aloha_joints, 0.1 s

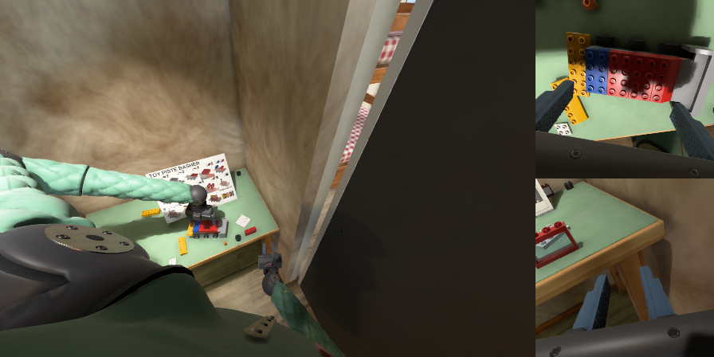R joints 2 13 -64 93 -60 -35 79, 504 210 -7, 82 47 -33, 48 -88 -5, 35. L joints 28 83 -72 119 56 -63 66, 430 543 116, -6 11 -99, 35 -93 -12, 110. Torso joints 902. Base. Head 25 45. Camera 132 42 913, 64 30 -71, 42 -91 0
[0.488, 1.455, -1.263, 2.081, 0.981, -1.101, 1.156, 1.00, 0.039, 0.218, -1.119, 1.616, -1.054, -0.607, 1.382, 0.31, 0.902, 0.000, 0.000, 0.000, 0.437, 0.786]

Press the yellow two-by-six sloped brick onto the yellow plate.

[0.449, 1.527, -1.295, 2.101, 0.979, -0.985, 0.837, 1.00, 0.040, 0.218, -1.119, 1.614, -1.053, -0.607, 1.382, 0.31, 0.901, 0.000, 0.000, 0.000, 0.434, 0.785]
